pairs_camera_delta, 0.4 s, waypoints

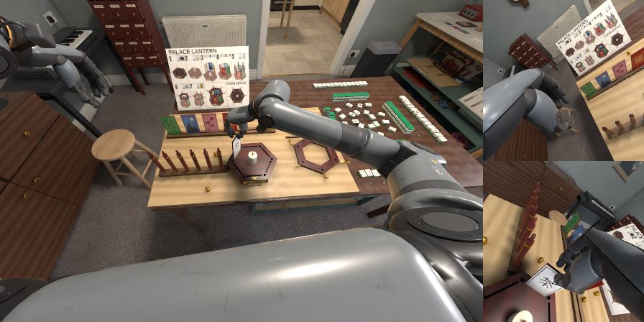R -22 -101 618, -7 52 85, -92 -36 14, 11, tips 17 33 123, 25 60 125, 6 61 125, -13 40 67. L -343 -154 382, 0 54 84, 14 84 -53, 24, tips 17 -27 124, 25 -67 124, 6 -67 124, -13 -40 67. Base. Head -8 58. Camera 647, 0 -54 -84

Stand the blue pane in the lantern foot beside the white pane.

R: position x=+32 y=-19 z=-34 rotation rx=+0.0 ry=+0.0 rz=-0.1 grip=-1 thumb thumb_x=+0 thumb_y=+0 thumb_z=+0 index index_x=+0 index_y=+0 index_z=+0 middle middle_x=+0 middle_y=+0 middle_z=+0 ring ring_x=+0 ring_y=+0 ring_z=+0 | L: position x=+14 y=-11 z=+51 rotation rx=+0.0 ry=+0.3 rz=+0.4 grip=+1 thumb thumb_x=+0 thumb_y=-1 thumb_z=-1 index index_x=+0 index_y=+0 index_z=+0 middle middle_x=+0 middle_y=+1 middle_z=+0 ring ring_x=+0 ring_y=+0 ring_z=-1 | base forward=+0 left=+0 turn_left=+0.0
